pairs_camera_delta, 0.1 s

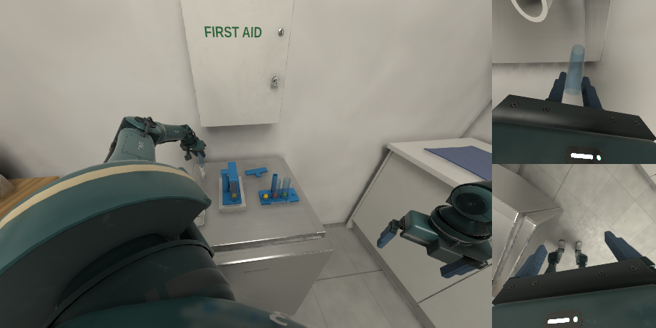R 395 219 391, 5 77 63, 84 31 -45, 110. L -250 -50 896, 11 42 90, -98 -12 18, 30. Base. Head 51 36. Camera 1411, 0 -81 -58

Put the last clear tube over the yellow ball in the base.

R: position x=+0 y=+0 z=+0 | L: position x=+0 y=+0 z=+0 rotation rx=-0.1 ry=+0.0 rz=+0.0 grip=-7
